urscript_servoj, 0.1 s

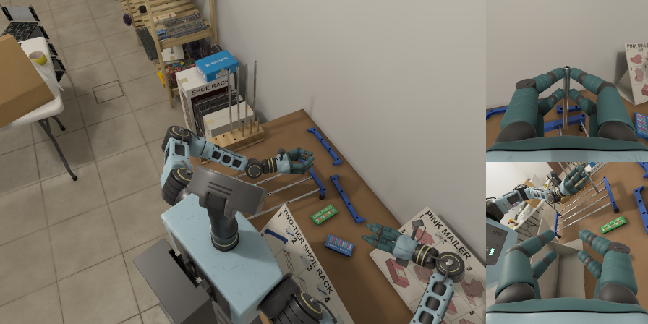R joints 35 59 -24 93 -49 88 -119, 452 -210 302, -10 92 -38, 74 -18 -64, 34, tips 19 -25 131, 19 25 131, -19 25 131, -19 -25 132. L joints 52 62 -86 110 103 31 51, 569 137 224, 84 -54 6, -54 -84 -1, 4, tips 19 10 130, 19 -10 131, -19 -11 131, -19 9 131. Torso joints 718. Base. Camera -133 -288 1273, 38 45 -81, 75 -66 -1
servoj([0.6124, 1.0258, -0.4117, 1.6171, -0.8548, 1.5340, -2.0684]) # right
rq_move(178) # right
set_thumb([0.019, -0.025, 0.131]) # right
set_index([0.019, 0.025, 0.131]) # right
set_middle([-0.019, 0.025, 0.131]) # right
set_ring([-0.019, -0.025, 0.132]) # right
servoj([0.9156, 1.0774, -1.5085, 1.9189, 1.8007, 0.5470, 0.8937]) # left
rq_move(246) # left
set_thumb([0.019, 0.010, 0.130]) # left
set_index([0.019, -0.010, 0.131]) # left
set_middle([-0.019, -0.011, 0.131]) # left
set_ring([-0.019, 0.009, 0.131]) # left
set_torso([0.718])
set_base([0.000, 0.000, 0.0000])

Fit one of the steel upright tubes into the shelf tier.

servoj([0.6125, 1.0264, -0.4109, 1.6178, -0.8534, 1.5342, -2.0675]) # right
rq_move(177) # right
set_thumb([0.019, -0.026, 0.131]) # right
set_index([0.019, 0.026, 0.131]) # right
servoj([1.0079, 0.9236, -1.5352, 1.7909, 1.7055, 0.4062, 1.0252]) # left
rq_move(255) # left
set_thumb([0.019, -0.002, 0.125]) # left
set_index([0.019, 0.008, 0.122]) # left
set_middle([-0.019, 0.009, 0.121]) # left
set_ring([-0.019, -0.008, 0.122]) # left
set_base([0.000, 0.000, -0.0002])
